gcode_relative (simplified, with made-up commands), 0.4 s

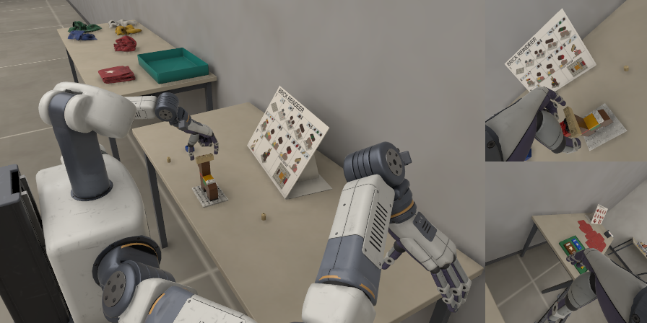R 498 -439 328, 0 0 -100, 42 -91 0, 96, tips 15 -12 123, 21 106 124, 4 106 125, -13 107 122, -28 104 102. L 448 396 164, 0 0 -100, -100 6 0, 50, tips 15 -3 124, 14 -91 125, 6 -44 67, -10 -42 59, -21 -39 53. Base. Camera 25 -700 853, 39 75 -53, 88 -48 -2

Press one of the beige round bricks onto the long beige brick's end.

T2 G91 G1 X-0.1 Y-0.1 Z16.1 A0.0 B0.0 C0.0 S49.1
T2 M100 (thumb) 0.0 -1.1 0.6
T2 M100 (index) 1.0 0.8 0.0
T2 M100 (middle) 0.0 -0.4 3.9
T2 M100 (ring) 0.1 1.7 4.8
T2 M100 (little) -0.4 -1.1 3.2
